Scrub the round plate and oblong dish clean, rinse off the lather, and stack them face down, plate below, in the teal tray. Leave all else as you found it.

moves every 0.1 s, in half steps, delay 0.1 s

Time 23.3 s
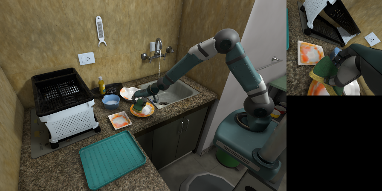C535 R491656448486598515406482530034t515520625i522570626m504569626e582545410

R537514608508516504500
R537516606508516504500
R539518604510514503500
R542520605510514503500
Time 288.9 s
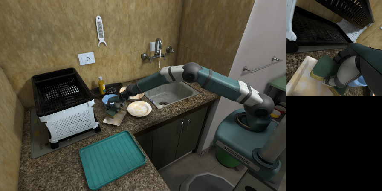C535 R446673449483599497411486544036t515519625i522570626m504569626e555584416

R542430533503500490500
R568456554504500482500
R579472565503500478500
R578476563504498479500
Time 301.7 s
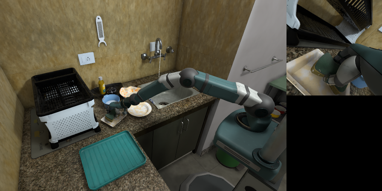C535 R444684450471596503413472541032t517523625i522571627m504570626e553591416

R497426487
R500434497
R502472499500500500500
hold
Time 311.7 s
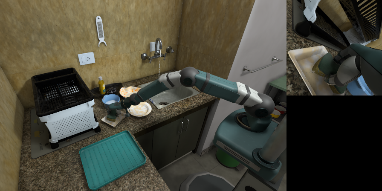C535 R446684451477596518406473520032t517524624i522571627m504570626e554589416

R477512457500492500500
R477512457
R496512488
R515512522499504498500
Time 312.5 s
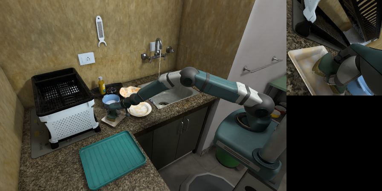C535 R446684451477596518406473521032t517524624i522571627m504570626e554589416

R477512457502492499500
R477512457500494500500
R496512488
R516512523500504500500
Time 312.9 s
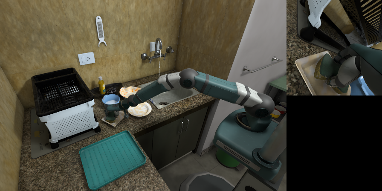C535 R442684446476596517405474517034t510521624i522570626m504570626e552591414

R526512543500508500500
R526512543500508500500
R509512511500502500500
R490504480500496500500
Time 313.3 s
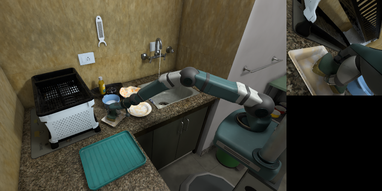C535 R446684451477596518406473520032t517524624i522571627m504570626e554589416

R487466477
R494428489
R500432497
hold
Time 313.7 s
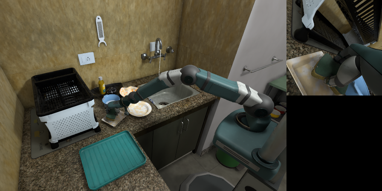C535 R444677449477596518405473519036t514519625i522571627m504570626e555585414

hold
hold
hold
R502466503
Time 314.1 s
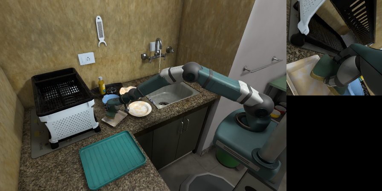C535 R444673448476596517405473519036t515519625i522570627m504570626e555582414

R508438507498502497500
R527436525493508491500
R550456544486516486500
R563472557482520481500
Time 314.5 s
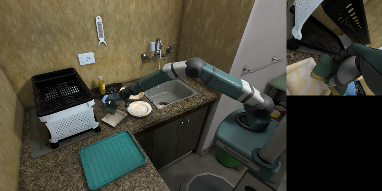C535 R447664450480597516405476522036t515519625i522570627m504570626e558576414

R567478559481522479500
R568482561481524479500
R564484559482522481500
R541488539489514489500
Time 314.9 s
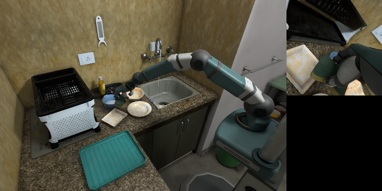C535 R461659462495600505408493539036t515519625i522570627m504570626e564569419

hold
hold
hold
R486526470492498486500
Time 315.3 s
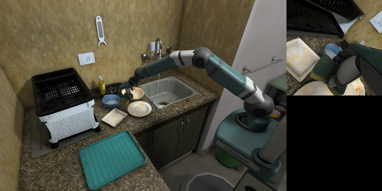C535 R466658466500600500411500545036t515519625i522570627m504570626e566568421

R469552435483496475500
R456566418481496469500
R458564421482498471500
R470566437486498476500
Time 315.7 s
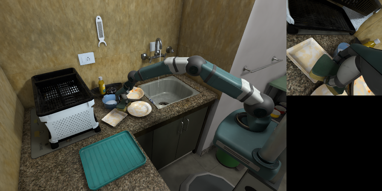C535 R462666455515598491411517542036t515519625i522570627m504570626e558580419

R478568453491498482500
R487568474
R496560495499500498500
R512536519500504500500
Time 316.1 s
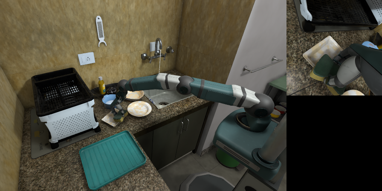C535 R457681445528594484414533539036t514519625i522570626m504570626e551604417

R519520531500506500500
R506518511500502500500
R487516480500496500500
R475516459500492500500
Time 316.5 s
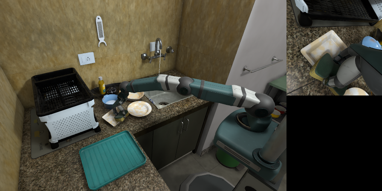C535 R459683447528595483415532541036t516516625i521567626m504567625e552605418

R474516457500492500500
R491516489500498500500
R513516523500504500500
R526516543500508500500
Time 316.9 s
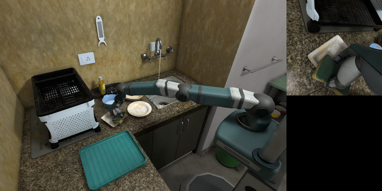C535 R455683442528595484413533537037t512515625i521566626m504567625e550612415

R526514543500508500500
R507514515500502500500
R487514480500496500500
R475514461500492500500
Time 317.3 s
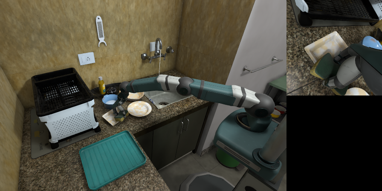C535 R459684447528594483415533541037t515514625i521567626m504567625e551605418

R473514460500492500500
R493514488500498500500
R513512520500504500500
R526510543500508500500
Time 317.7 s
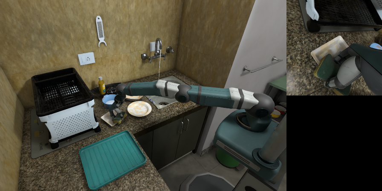C535 R455684442529594484413533538037t513514625i521566626m504567625e550613415

R525510544500508500500
R507510515500502500500
R485510478500496500500
R474510457501492502500
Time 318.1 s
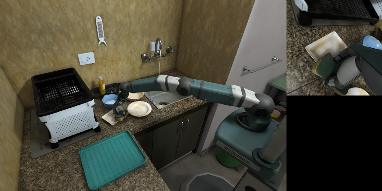C535 R459684447528594483415533541037t515515625i521567626m504567625e551606418

R475510459501492502500
R494510489500498500500
R514510524500504500500
R526510543500508500500
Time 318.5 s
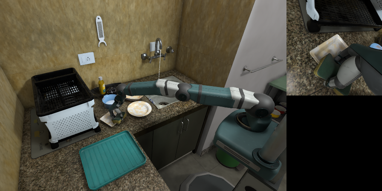C535 R455684442528595484413532538036t513516625i521567626m504568626e550611415

R526510543500508500500
R508510514500502500500
R488510479500496500500
R475510459500492500500
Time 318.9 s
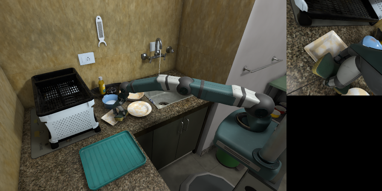C535 R459684447527595483415532541036t515516625i521567626m504568626e552605418

R475510459500492500500
R493510488499498498500
R512510519499504498500
R514510524
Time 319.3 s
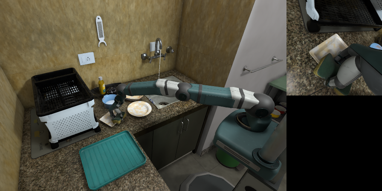C535 R455684442528595484413532538036t513516625i521567626m504568626e550611415

hold
R505510506500500500500
R504510505
hold
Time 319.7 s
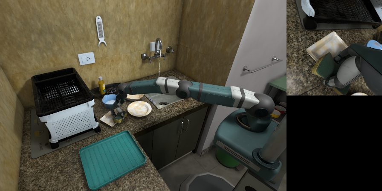C535 R457684444528595483414532539035t515517625i522567626m504568626e551608417

hold
R513510523500504500500
R521512537500506500500
R510512515500502500500
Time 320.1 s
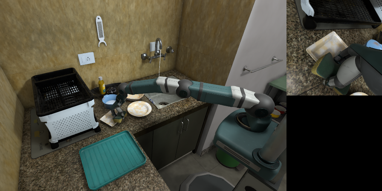C535 R458684445528595483414532540035t515517625i522567626m504568626e551606417

R488512479499496498500
R474512457499492498500
R474512457500492500500
R496512488500498500500
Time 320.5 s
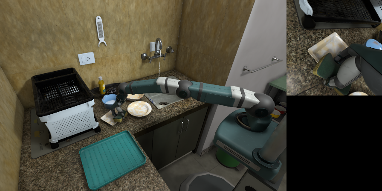C535 R456684444528595483414532539035t513517625i521566626m504567625e551610416

R516510523500504500500
R528510545500508500500
R527510545500508500500
R508512514499502498500
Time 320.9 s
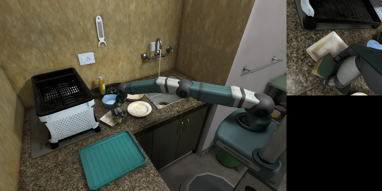C535 R457684445527595483414532540035t515517625i522566626m504567625e551606417

R488512479499496498500
R477510457500492500500
R475510456500492500500
R493510488500498500500
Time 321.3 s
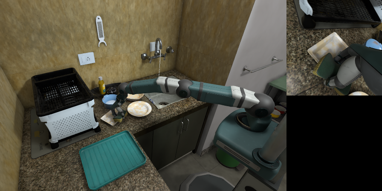C535 R457684444528595483414532539034t513517625i521566625m504567625e551608416

R513512523500504500500
R528510545499508498500
R527512545499508498500
R508512514500502500500
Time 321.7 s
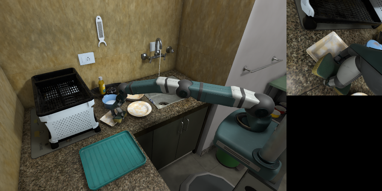C535 R458684445528595483414532540035t515517625i522566626m504567625e551607417

R488510479500494500500
R477510457500492500500
R475512459499492498500
R494510489499498498500
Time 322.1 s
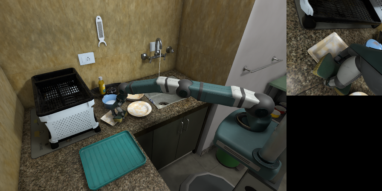C535 R456684444527595484413532539035t513517625i521566626m504567625e551608416

R516512523500504500500
R528510542500508500500
R529510543500508500500
R508512514500502500500
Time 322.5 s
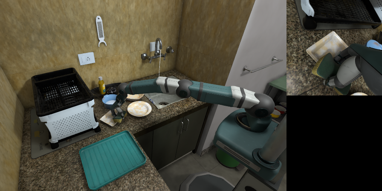C535 R458684445527595483414532540035t515517625i522566626m504567625e551606417

R488510479499496498500
R475510459499492498500
R474512457500492500500
R493512488500498500500
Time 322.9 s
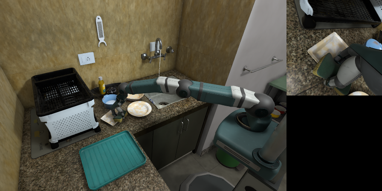C535 R457684444528595483414532539034t513517625i521566626m504567625e551609416

R513504520500504500500
R515466526
R508430514
R502438503500500500500
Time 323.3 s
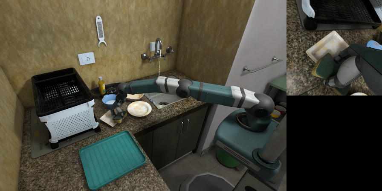C535 R457682444528595483414532539036t515517625i522569626m504568626e551605417

R503472500
hold
hold
R500498500
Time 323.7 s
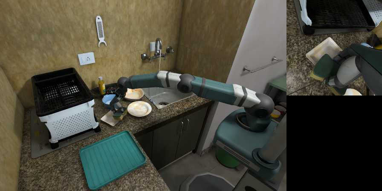C535 R457674445528595483414532539036t515518625i522569626m504569626e552599417

hold
hold
R501476504501500502500
R503440510501500504500
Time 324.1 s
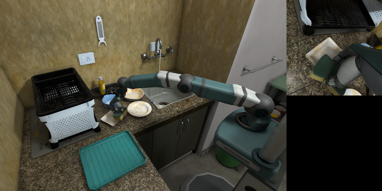C535 R457674445528595483414532539036t515518625i522569626m504569626e552600417

R514428534506502513500
R528446565513502523500
R540462586519502531500
R543468593522504534500
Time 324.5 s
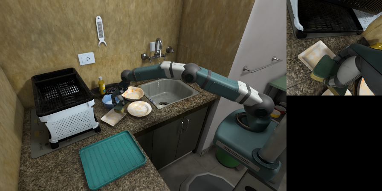C535 R460662452519597488412522541036t515518625i522569626m504569626e557583418

R535476574519504528500
R520490538
hold
R500502503
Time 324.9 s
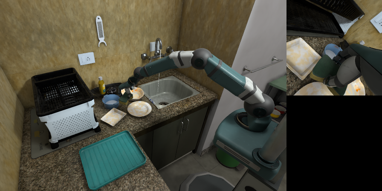C535 R466657467500600500410500545036t515518625i522569626m504569626e565569421

R501500502500500500500
R501500502
hold
hold
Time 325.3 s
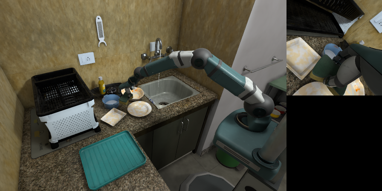C535 R466658467500600500410500544036t515518625i522569626m504569626e565569422

hold
R499500498
hold
hold
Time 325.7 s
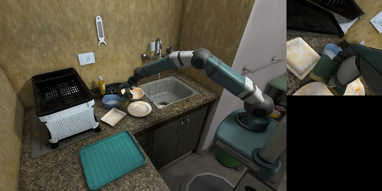C535 R466658467500600500410500544036t515518625i522569626m504569626e565569422

hold
R501500456500494500500
R499502412500488500500
R498500387500484500500
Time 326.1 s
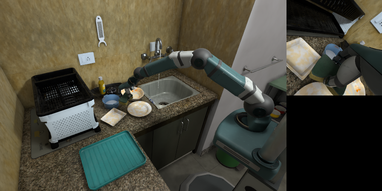C535 R465658464500600500410500543036t515518625i522569626m504569626e565568420

R499500389500482500500
R500502390500482500500
R500502388500482500500
R502502386500484500500
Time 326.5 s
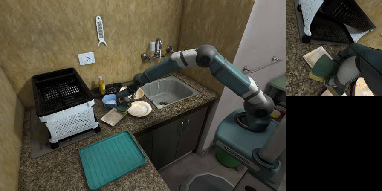C535 R465658441500600500405500532036t515518625i522569626m504569626e566561411

R506502388500484500500
R510502390499482498500
R513500388500482500500
R519502388500482500500
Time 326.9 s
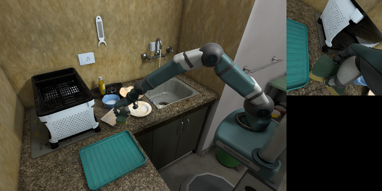C535 R466659418500600500402500519036t515518625i522569626m504569626e567557401

R522502389500482500500
R527502389499482498500
R531500391499482498500
R535502393499482498500
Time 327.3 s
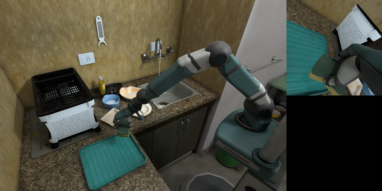C535 R471659395500600500400500506036t515518625i522569626m504569626e570553393

R538502393500482500500
R542502395500482500500
R546500397500480500500
R550502399500480500500
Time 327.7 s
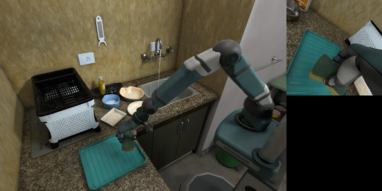C535 R479659373500600500400500492036t515518625i522569626m504569626e574549384

R554502401499480498500
R560502402499480498500
R561502403500480500500
R559506407500480500500
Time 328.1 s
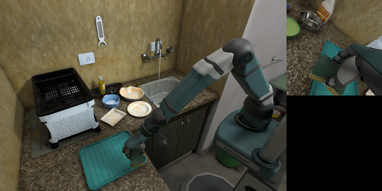C535 R490660353500600501403500477036t515518625i522569626m504569626e579545377

R553514412499482498500
R531536432499486498500
R508556455500492500500
R490564475
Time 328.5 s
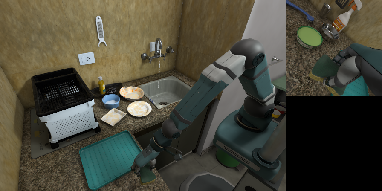C535 R500664336500600501406500465036t515518625i522569626m504569626e581545370

R486562486
R492552493
R498544497
R500538500
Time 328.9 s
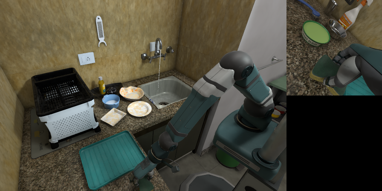C535 R498676333500600500407500463036t515518625i522569626m504569626e573553366

R500534500
R500520500
hold
R500500500
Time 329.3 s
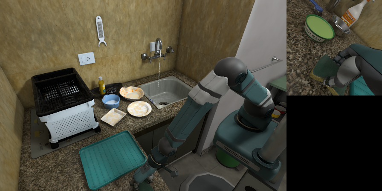C535 R498683333500600500407500464036t515518625i522569626m504569626e570558365

R500500500500500500500
Rm500497499
Rt500503500i500503500m500504500
Rt500491500i500515500m500516500
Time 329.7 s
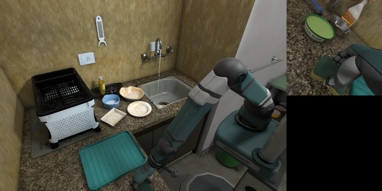C535 R498683332500600500407500464036t515518625i522569626m504569626e570558365

Rt500483499i500523499m500523499
Rt501483499i499520499m500520499
Rt501487498i499514498m500513498
Rt500495499i500505499m500505499
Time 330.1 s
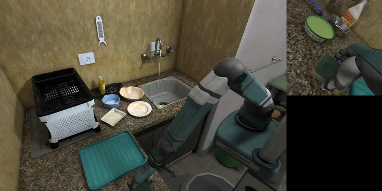C535 R498683332500600500407500464072t515504625i521591626m504590626e570558365

Ri500500499m501500500
Ri500498500
hold
hold
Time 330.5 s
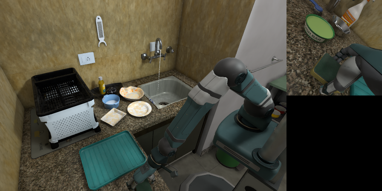C535 R498683332500600500407500464081t515499624i521595625m504595625e570558365

R509456505t500501501
R519414511m500499500
R521400530498504501500t500502500i500499500
R511414550500510503500i500498500m499500500
